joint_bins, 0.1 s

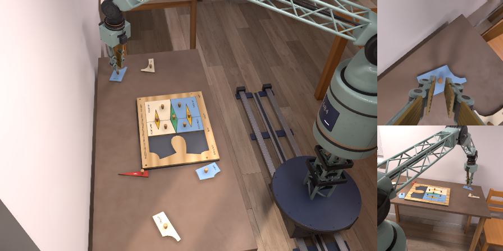R joints 25 71 50 -4 51 25, 1022 -487 73, 11 -12 -99, -73 -68 0, 21. Torso joints 226. Camera 879 925 1123, -10 -67 -74, -99 15 0

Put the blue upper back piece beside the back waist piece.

128 129 127 128 128 128 30 128
